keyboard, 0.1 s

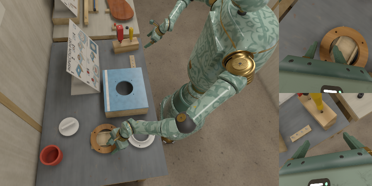R 127 980 1001, -56 82 12, 20 0 98, 110. L -87 1060 240, -48 82 -30, -50 3 87, 52. Base. Camera 1091, 6 87 49, 100 -7 0

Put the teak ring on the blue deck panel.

L> x32
